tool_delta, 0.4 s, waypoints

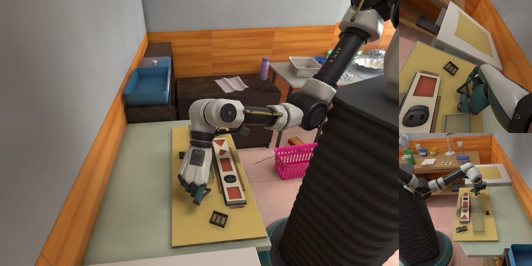R -3 484 388, 0 100 0, -27 0 -96, 19, tips 17 23 106, 17 70 108, 6 44 65, -10 42 58, -22 41 52. Base. Camera 1371, -1 58 81, 100 2 0

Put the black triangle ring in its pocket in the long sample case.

R500336493500500473486t500502499i500495499m500500500r500500500l501499500 B500500500
